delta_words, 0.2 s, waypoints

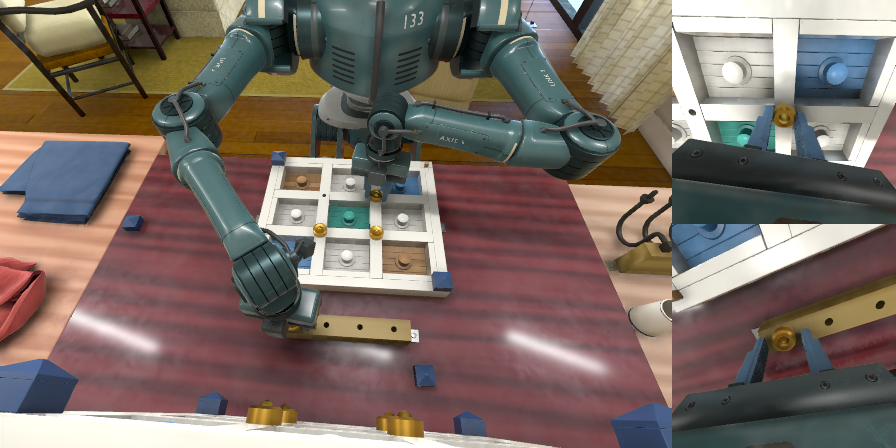R -89 538 142, 1 100 0, 98 -1 -19, 45. L 81 540 427, 0 100 0, 96 0 -27, 29. Base. Camera 599, -2 84 54, 100 2 0

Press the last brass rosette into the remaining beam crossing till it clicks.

R right 0 L down 8 tipaway 0 close 29 B500500500
